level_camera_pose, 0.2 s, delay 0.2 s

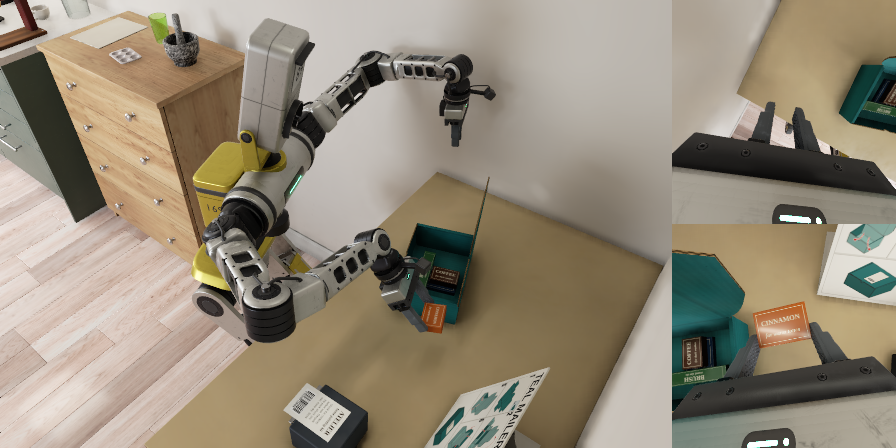R 166 948 736, 55 80 -23, -30 -7 -95, 69. L 313 857 1277, 10 99 -4, -33 0 -94, 26. Base. Camera 1082, -2 68 74, 100 3 0
R541737434555580477470493405069 L578714569510599496467500406026 B500500500

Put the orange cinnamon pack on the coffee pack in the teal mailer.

R547736460550584478466495406066
